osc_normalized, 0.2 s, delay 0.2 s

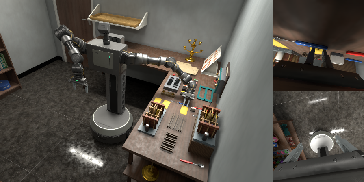R 455 -37 163, 0 0 -100, 0 -100 0, 110. L 72 843 17, 75 -4 -67, 6 100 1, 24. Base. Camera 1433 819 1063, -77 -27 -58, -37 93 6

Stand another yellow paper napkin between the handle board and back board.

[0.000, 0.000, 0.000, 0.000, 0.000, 0.000, -1.00, 0.003, -0.004, -0.006, 0.007, -0.001, -0.002, 0.63, 0.000, 0.000, 0.000]
